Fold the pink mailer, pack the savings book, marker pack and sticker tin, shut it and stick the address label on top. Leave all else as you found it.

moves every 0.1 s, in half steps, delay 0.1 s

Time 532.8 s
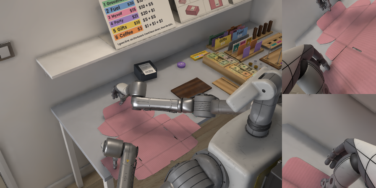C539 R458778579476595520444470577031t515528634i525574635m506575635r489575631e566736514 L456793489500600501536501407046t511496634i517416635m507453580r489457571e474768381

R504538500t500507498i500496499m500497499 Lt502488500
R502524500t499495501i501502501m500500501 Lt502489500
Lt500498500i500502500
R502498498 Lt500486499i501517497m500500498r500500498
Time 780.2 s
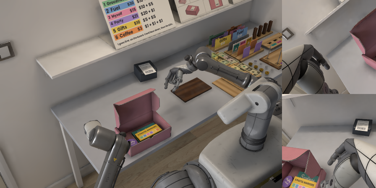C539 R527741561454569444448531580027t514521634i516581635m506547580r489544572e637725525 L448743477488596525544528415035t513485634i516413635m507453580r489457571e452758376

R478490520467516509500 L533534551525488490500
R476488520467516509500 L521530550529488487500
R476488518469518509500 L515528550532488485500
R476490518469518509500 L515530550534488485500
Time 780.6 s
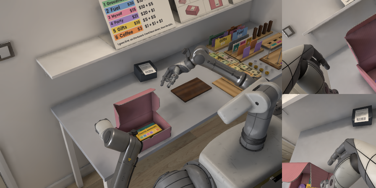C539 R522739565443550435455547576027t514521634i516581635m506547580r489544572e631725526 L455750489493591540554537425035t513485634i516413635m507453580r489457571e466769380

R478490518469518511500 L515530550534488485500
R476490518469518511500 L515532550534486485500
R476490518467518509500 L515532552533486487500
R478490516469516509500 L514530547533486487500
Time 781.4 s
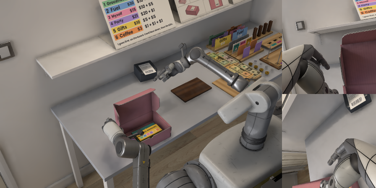C539 R514735572427519435462567563027t514521634i516581635m506547580r489544572e623727525 L461759507498573568570550448035t513485634i516413635m507453580r489457571e492781385

hold
hold
R500498496
L498498498
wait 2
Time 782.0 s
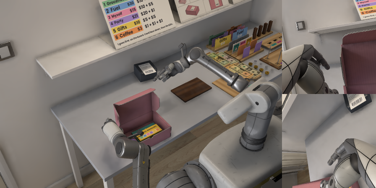C539 R513735571427520435462567564027t514521634i516581635m506547580r489544572e623727525 L460759507498573568570550449035t513485634i516413635m507453580r489457571e492781385

hold
R482502482490500495500 L517530510502500498500e504502496
R465508469481500488500 L530558521e513504491
R455510462479500486500 L523558516e517506494
R455510462479500486500 L510538505e513504493
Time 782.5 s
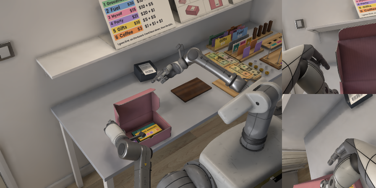C539 R509736568428518433465574557027t514521634i516581635m506547580r489544572e619727526 L464767510499572569570550449035t513485634i516413635m507453580r489457571e494781383

R456510460477500486500 L504528498e503502490
R461508462479500486500 L500524496500502500500e491498489
R479510468489500491500 L502516500497512506500e461490486
R500512476496500496500 L503512506493524511500t499505501
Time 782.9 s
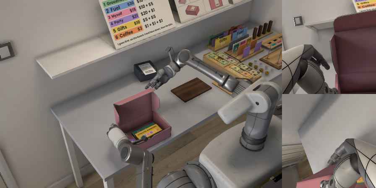C539 R500738560429514431473585545027t514521634i516581635m506547580r489544572e612726526 L465772510500572569569550448030t514479633i516413635m507453580r489457571e491781380

R512512481 L503506510491530513500t498509501
R512510483e520506498 L503506508493528511500t498511501
R507506489e512502499 L502506504495518508500t498513501
L502508502498508504500t498514501
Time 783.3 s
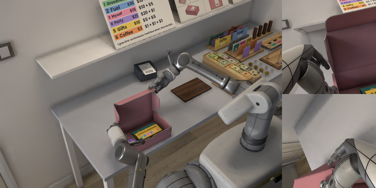C539 R502741556429514431474585545027t514521634i516581635m506547580r489544572e616728525 L466772511506576565554552434028t514478633i516413635m507453580r489457571e476775378

Lt497516501
Lt497517501
R502500496502500502500 Lt497518501
R509500491513500507500 Lt497519501
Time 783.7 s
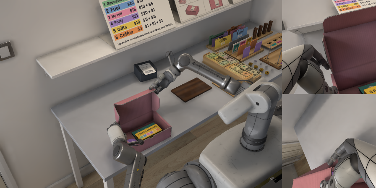C539 R502741556429514431473585545027t514521634i516581635m506547580r489544572e616728525 L466771511507576564552552432029t514478633i516413635m507453580r489457571e475774378

R516502481527498515500 Lt497520500
R520504476533496517500 Lt496522500
R521506472535494515500 Lt496523500
R521504468535494513500 Lt496524499
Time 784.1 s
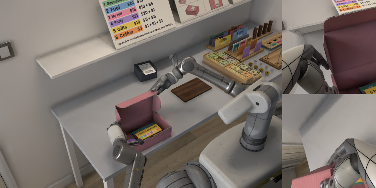C539 R505742552429520433465573559027t514521634i516581635m506547580r489544572e625734522 L466771511507576564552552432030t514479634i516413635m507453580r489457571e475774378

R521506466535492511500 Lt496525499
R519508468535492509500 Lt496526499
R517510469538492505500 Lt496526499
R517510469538492502500 Lt496527499
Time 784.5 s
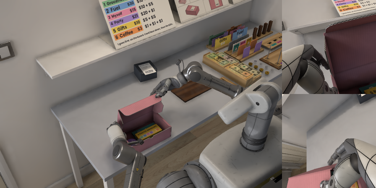C539 R509744546430533436457552574027t514521634i516581635m506547580r489544572e633738518 L466771511507576564552552433031t514480634i516413635m507453580r489457571e475774378

R517512469538490502500 Lt496527498
R515512469538490502500
R515514469536492499500
R515514471537494495500 Lt496525498
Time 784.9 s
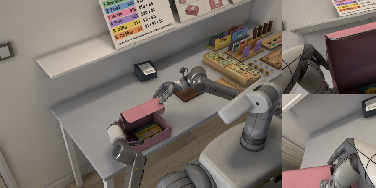C539 R513747540434550444452530583027t514521634i516582635m506547580r489544572e639741515 L466771511507576564552552433033t513482633i516413635m507453580r489457571e475774378

R513518473537496493500i500498500
R508522475537498493500 Lt497521498
R508524475537498491500t500503500i500494500 Lt497518498
R509522473537498491500t501509499i501489499m501500497r500500497 Lt498516498
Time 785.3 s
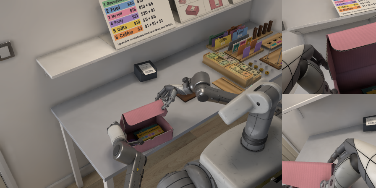C539 R515750536437566458451509587028t514521634i517583636m506547580r489544572e642744513 L466771511507576564552552432035t513484633i516413635m507453580r489457571e475774378

R508522475535498491500t501515498i501482497 Lt498513499
R506520480523498494500t501514497i501480496m501500496r500500497 Lt498511499
Rt500507499i500487498m500500497r500500497
Rt499501499i500493499m500500497r500500497
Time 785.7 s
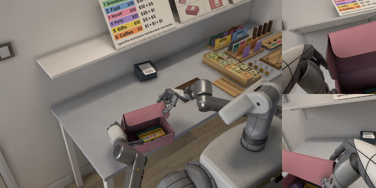C539 R517752533440575473451492587018t515529633i517578635m507547576r489544568e643747510 L466771511507576564552552432035t513484631i516413635m507453580r489457571e475774378

Rt499498500i500497500m500500497r500500497
Rt499497500i500498500m500500497r500500497
Rt499496500i500499500r500501498
Ri499499500m499500500r500501500
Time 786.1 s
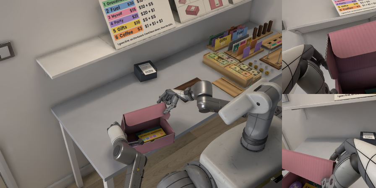C539 R517753533440575472450492587022t515526633i517580635m507547572r489544564e643747510 L466772511507576564552552432035t513485630i516413635m507453580r489457571e475774378

R498506498t499498500m500500502r500501502
Rt500502501i500495500r500500502 Lt498510501
Rt500506500i501490499m500500501r500500501
Rt500511498i501486498m500501498r500501498
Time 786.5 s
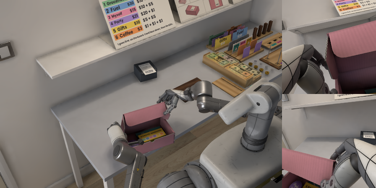C539 R517753533441576472450493587025t514523634i517582635m507547573r489545566e643747510 L466772511507576564552552432035t513484630i516413635m507453580r489457571e475774378

Rt500508498i500489498m500500497r500501497
Rt500506499i500491499m500500497 Lt498510501
Rt499501500i500494499m500501497r500501497 Lt498509501
Rt499500500i500496500m500501499r500500499
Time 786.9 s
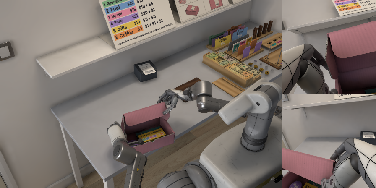C539 R517753533441576472450493586022t515526633i516581635m507547570r489546563e642747510 L466771511507576564552552432035t513484631i516413635m507453580r489457571e475774378

Rt499499500i500497500m500500502r500499501
Rt499498500i500498500m500499504r500499503
Rt499498500m500499504r500499504 Lt498508501
Rt499499500i500498500m500499504
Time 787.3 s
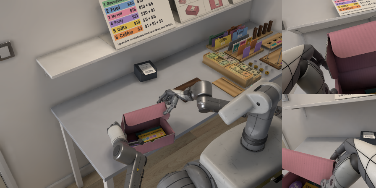C539 R517753533441576472450493586026t514523634i516582635m507547572r489545564e642747510 L466772511507576564552552432035t513484631i516413635m507453580r489457571e475774378

Rt499502500i500496500m500500503r500499502
Rt500507499i501491499m500500501r500500499 Lt499508501
R498504500496502500500t500509499i501489498m500501498r500501497 Lt499507501
R500500502485506507500t500508499m500500497r500501497
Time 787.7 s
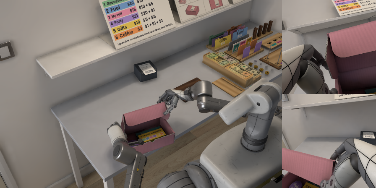C539 R517753533440575472451494587025t514523634i517581635m507547574r489545565e642747510 L466772511507577564552552432034t513483631i516413635m507453580r489457571e475774378

R502492504475510512500t500506499i501492499m500500497r500501497 Lt499506501
R504486504468512515500t499503499i500494499m500500497
R503484506466514517500t499501500i500497500m500501499 Lt499506501
R503484506468514517500t499500500i500498500m500500501r500500501
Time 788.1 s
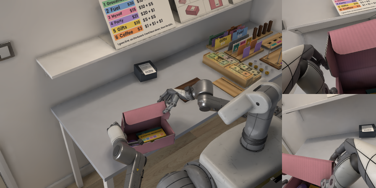C539 R517750534431561463458508590024t514523634i516580635m507547570r489546562e643750507 L466772511507577564552552432032t514481631i516413635m507453580r489457571e475774378

R504484504468514517500t499500500i500499500m500500503r500499503 L500504500t499506501
R504486504468512517500t499501500m500500504r500499504 L500494500
R504488504470512515500t499501500i500499500m500500504r500499504 L500484498500500498500t499506502
R504492502483508508500t500503500i501496500 L503486494493502491500t499506502
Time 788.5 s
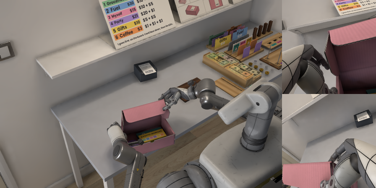C539 R517747535421545458464522591028t514521634i516582635m507547574r489545565e644754503 L466771511507577564552552432034t513484632i516413635m507453580r489457571e475774379

Rt500507499i501494499m500499500r499500500 L503492490483504484500t500502501
Rt500509499i501492499m500500497r500501497 L505498490480504482500t500499501
Rt500507499i500493499 L503500490478504482500t500498501
Rt500505499m500501497r500501497 L503500490478506482500t500498501
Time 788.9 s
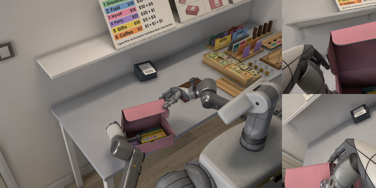C539 R518746535419541458466525590024t514524634i517580635m507547573r489545564e644755502 L467771509519583553556535425037t513487634i516413635m507453580r489457571e466769381

Rt499503500i500496500m500500499r500500499 L503502490479506484500
Rt499501500i500498500m500500501r500499501 L503510492487502491500
Rt499501500m500500503r500499503 L502518496
Rt499501500i500499500m500500503r500499503 L500524498498500500500
